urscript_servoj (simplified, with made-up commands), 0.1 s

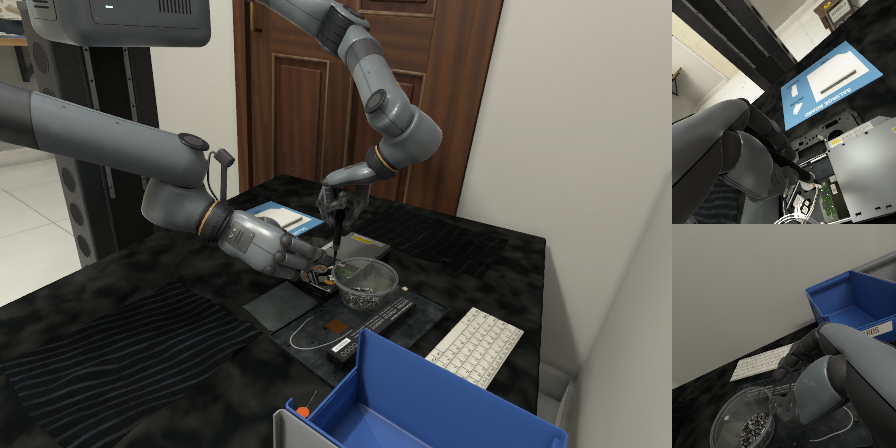R joints 36 50 -73 102 151 32 -16, 541 -30 637, 30 81 -50, 94 -35 1, 8, tips 16 29 123, 25 64 125, 6 44 75, -13 40 67. L joints 56 34 -70 69 105 -94 -126, 488 130 623, -6 -8 -100, 97 23 -7, 8, tips 16 -34 123, 24 -58 124, 6 -59 124, -14 -43 56. Torso joints 526. Base. Camera 883 -468 960, -50 74 -44, 81 59 7
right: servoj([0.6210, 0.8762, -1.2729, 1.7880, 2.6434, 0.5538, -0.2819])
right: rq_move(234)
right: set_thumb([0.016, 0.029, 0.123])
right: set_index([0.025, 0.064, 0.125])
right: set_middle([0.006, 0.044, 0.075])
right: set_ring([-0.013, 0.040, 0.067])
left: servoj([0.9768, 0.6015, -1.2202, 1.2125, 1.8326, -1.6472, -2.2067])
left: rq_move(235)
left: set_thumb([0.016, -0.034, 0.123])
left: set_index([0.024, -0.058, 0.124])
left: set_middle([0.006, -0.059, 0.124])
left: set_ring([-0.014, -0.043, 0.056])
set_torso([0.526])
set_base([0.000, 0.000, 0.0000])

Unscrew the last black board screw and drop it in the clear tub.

right: servoj([0.6196, 0.8745, -1.2726, 1.7863, 2.6402, 0.5528, -0.2805])
right: set_thumb([0.017, 0.029, 0.124])
right: set_index([0.025, 0.063, 0.125])
left: servoj([1.0617, 0.4933, -1.3543, 1.1741, 1.7036, -1.7937, -2.5736])
left: rq_move(255)
left: set_thumb([0.021, -0.070, 0.106])
left: set_index([0.023, -0.040, 0.116])
left: set_middle([0.006, -0.039, 0.113])
left: set_ring([-0.013, -0.042, 0.057])
set_torso([0.527])
set_base([0.000, 0.000, 0.0002])
